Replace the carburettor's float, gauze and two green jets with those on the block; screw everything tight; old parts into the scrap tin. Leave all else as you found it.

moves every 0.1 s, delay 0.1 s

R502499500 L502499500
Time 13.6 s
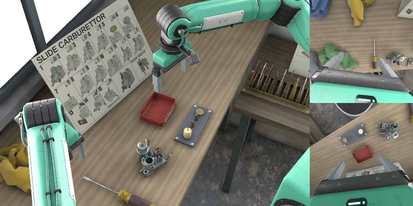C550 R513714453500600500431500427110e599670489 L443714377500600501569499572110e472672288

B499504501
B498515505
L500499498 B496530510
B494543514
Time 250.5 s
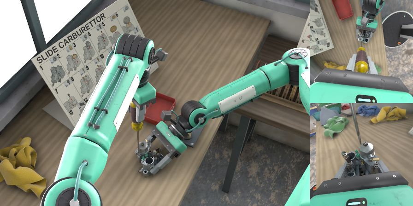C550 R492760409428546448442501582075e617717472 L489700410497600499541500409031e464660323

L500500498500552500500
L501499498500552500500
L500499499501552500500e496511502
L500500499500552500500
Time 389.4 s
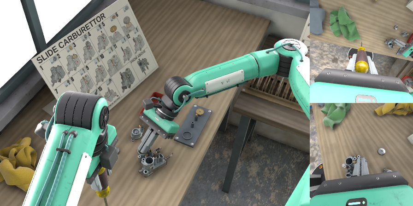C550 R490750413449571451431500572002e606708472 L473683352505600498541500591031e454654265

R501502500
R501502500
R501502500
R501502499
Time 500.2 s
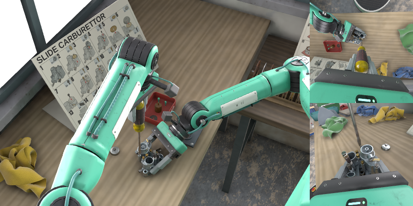C550 R492760409427546450444501583075e619724470 L489700410494600503454500411031e462664323

L500499498500447500500
L501499498500448500500e506491503
L501499497500448500500
L500499497500448500500
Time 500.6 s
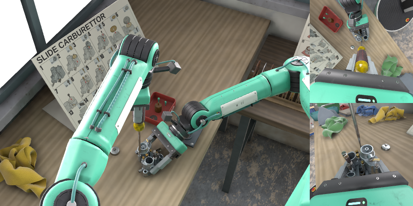C550 R492760409427547450444501583075e619724470 L489700410494600498531500405031e465659324

L500500498500448500500e505492502
L501500498500447501500
L502499498501447501500e505491500
L501500498501448500500
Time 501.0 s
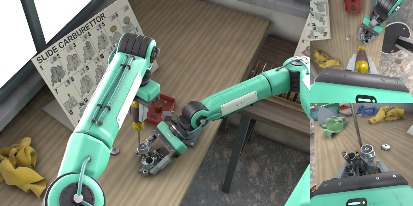C550 R492760409427547450444501583075e619724470 L490701410497600494589500455031e467655324

L501499498501448500500e503493499
L501500499500451500500
L501500499500469500500
hold
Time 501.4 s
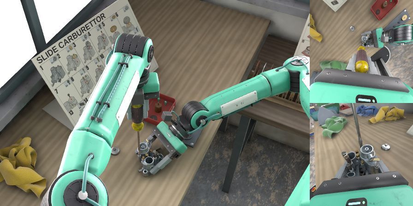C550 R492760409427547450444501583075e619724470 L490701410501600494597500526031e468653323

L499499497
L498500497501500500500
L498500497
L498499497e501498500
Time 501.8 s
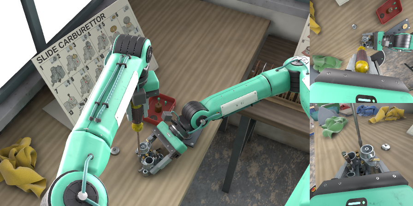C550 R492760409427547450444501583075e619724470 L490701410502600495596500530031e467653322

L500500498
L501501499
L501501499499500501500
hold
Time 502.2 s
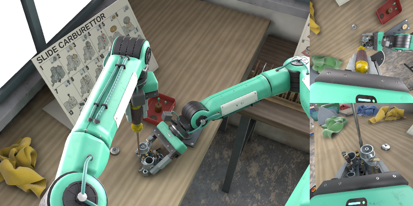C550 R492760409427547450444501583075e619724470 L490702410502600495596500530031e467652322

L500500498
hold
L500500498500504501500
L500500498499522501500
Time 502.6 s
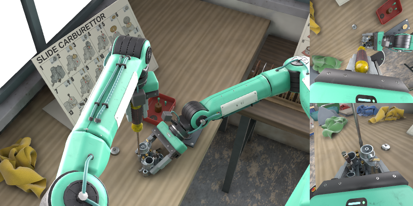C550 R492760409427547450444501583075e619724470 L490702410502600495596500527031e467653322

L500500499499542500500e498510506
L500499499499552500500
L500500499499554500500e497511504
L500500499499554500500
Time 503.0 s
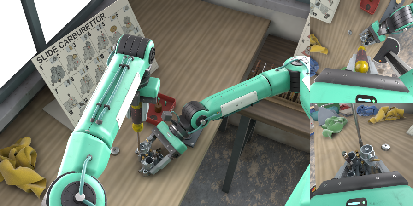C550 R492760409427547450444501583075e619724470 L489702410497600494591501459031e466656324

L500500499499554500500e496511501
L500500498499553499500
L500500498499553499500e495510499
L500500499499554499500
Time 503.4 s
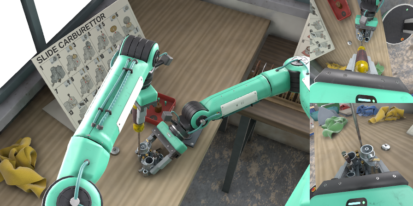C550 R492760409427547450444501583075e619724470 L489702410493600498533501406031e464660323

L501500499499554499500
L501500499499553500500e495511499
L501500498499554499500
L501500498499554499500e495511499
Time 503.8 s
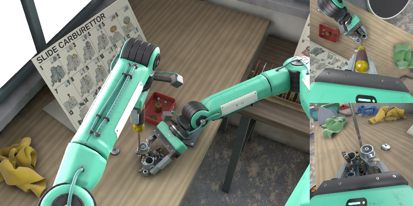C550 R492760409427546450444501583075e619724470 L489702411493600504455500411031e462665323

L501500498499554499500
L501500498499553500500
L501499498499549500500e497510501
L501496498499528500500
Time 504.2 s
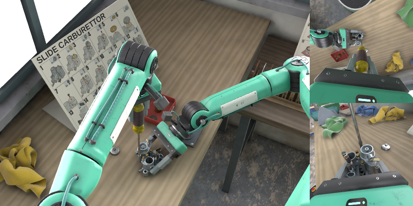C550 R492760409427547450444501583075e619724470 L490702411497600507405500469031e460670322

L501493498499501500500
L500494499499475500500
L500497499500456500500e504491501
L500499498501449500500
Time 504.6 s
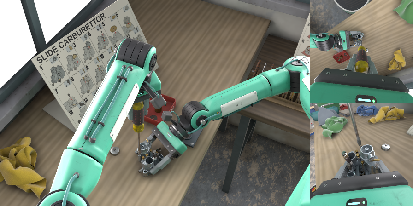C550 R492760409427547450444501583075e619724470 L490700411496600505418500443031e461667322

L500498498501448500500e505490502
L500499498500448500500
L500498498500447500500e506490503
L500498498500447500500
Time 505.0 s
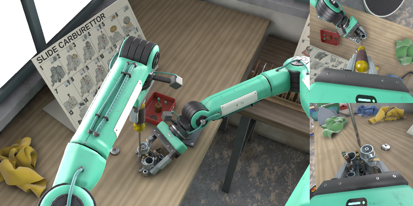C550 R492760409427546450444501583075e619724470 L489700410494600501482500402031e463662323

L500498497501448500500e505491502
L500500497501448501500
L500499498500448500500e506491502
L501500498500448500500
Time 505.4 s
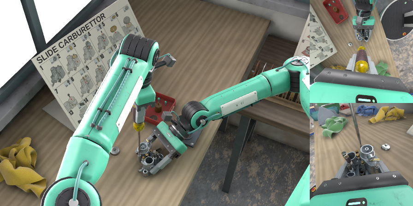C550 R492760409427547450444501583075e619724470 L489700410495600497557500418031e465658324

L501499498500447500500
L501500498501447500500e504493500
L501500498501447500500
L502499498501448500500e504491499
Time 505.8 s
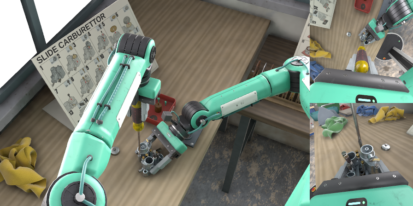C550 R492760409427547450444501583075e619724470 L490701410499600494599500483031e467655323

L501500499500451500500
L500500499500470500500
L500500498500489500500
hold
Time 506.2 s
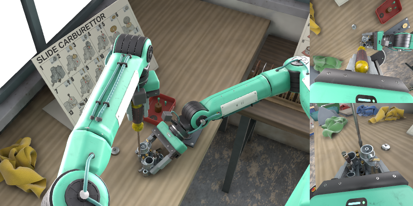C550 R492760409427547450444501583075e619724470 L490701410502600494596500530031e468653322

L499500497
L498500497
L498500496
L499500498
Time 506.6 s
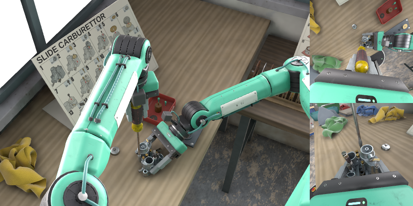C550 R492760409427547450444501583075e619724470 L490702409502600495596499530031e467653322

L501501499
hold
hold
L500500498500500500500
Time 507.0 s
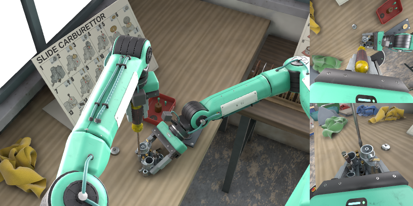C550 R492760409427547450444501583075e619724470 L490702410502600494596500530031e467653322

hold
L500500498500504500500
L500500499500522500500e500503504
L500500499500542500500
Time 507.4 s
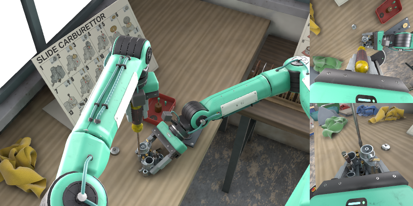C550 R492760409427547450444501583075e619724470 L490702410501600494599500516031e467653322

L500500499500552500500
L500500499500554500500e497511504
L500500499500554500500
L500500499500554500500e496510502
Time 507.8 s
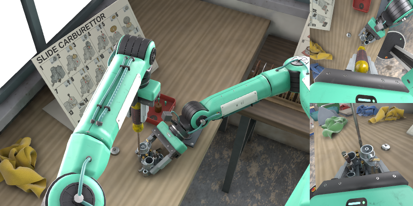C550 R492760409427546450444501583075e619724470 L489702410495600495581501441031e466657323

L500500499500554499500
L500500499500554499500e495510500
L500500499499554499500
L501500499499554499500
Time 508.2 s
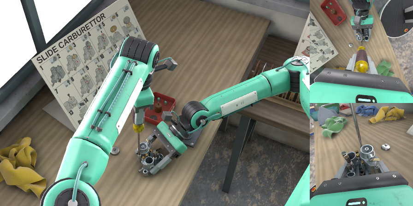C550 R492760409427547450444501583075e619724470 L489702410493600500513501401031e464661323

L501500499499554499500e495512500
L501500499499554499500
L502500499499554499500
L501500498499553499500e495512500
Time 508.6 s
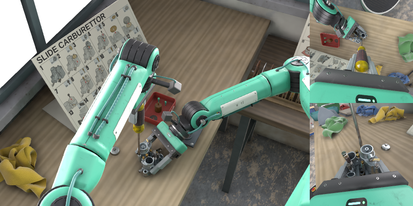C550 R492760409427547450444501583075e619724470 L489702411494600505437500422031e461666322

L501500498499553499500
L501499498499549499500
L501496498499528499500
L501493498499501500500e502497501
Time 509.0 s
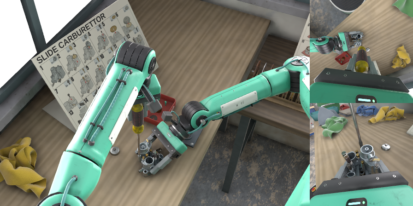C550 R492760409427547450444501583075e619724470 L489701411498600507403500475031e459670322

L501494498500475500500e504489501
L500497499500456500500e505489502
L499499498500449500500
L500498498500448501500e505491502
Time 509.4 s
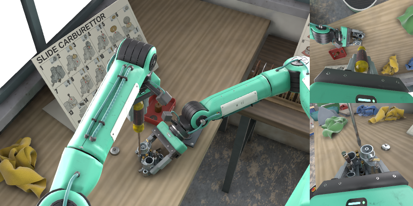C550 R492760409427547450444501583075e619724470 L489700411496600504430500428031e461666322

L500498498500448501500
L500498498501447500500e506490503
L500499498501447500500
L501499497500448500500e506491503
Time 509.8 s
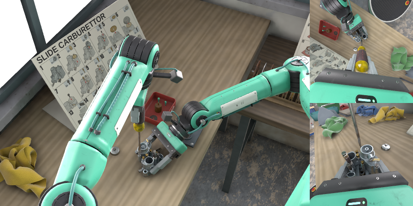C550 R492760409427547450444501583075e619724470 L489700410493600500502500400031e464662323

L501499497500448500500
L501499498500448500500e506491503
L500500498500448500500
L500499498501447500500
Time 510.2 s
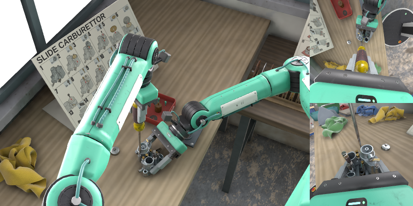C550 R492760409427547450444501583075e619724470 L490701410496600495572500431031e466657324

L501500498501447500500e504492500
L501500498500448500500
L502499498500448500500
L502500499501451500500e503492498
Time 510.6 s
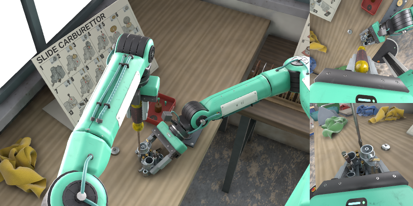C550 R492760409427546450444501583075e619724470 L490701410500600494600500502031e467654323

L500500499501469500500
L500499498500489500500
L499500497
L499500497
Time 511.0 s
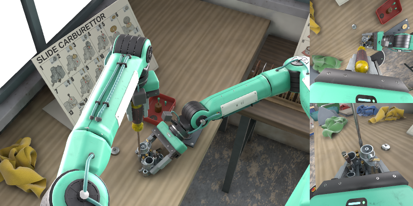C550 R492760409427547450444501583075e619724470 L490701410502600494596500530031e468652322

L498500496
hold
L500501498
L501501499
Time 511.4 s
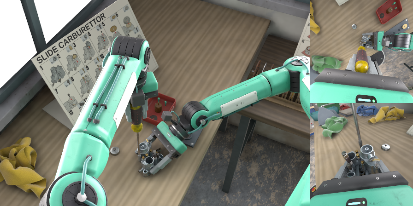C550 R492760409427547450444501583075e619724470 L489702409503600495596499529031e467653321

hold
L501500499
hold
hold
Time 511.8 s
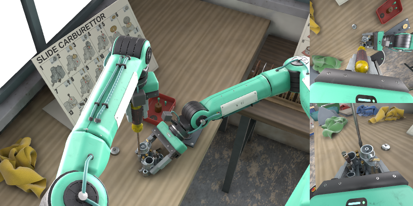C550 R492760409427547450444501583075e619724470 L490702410502600494596500529031e467653322

L500500499500522500500
L500500499500545500500e498510505
L499500499500553500500
L500500499500554500500e496511503
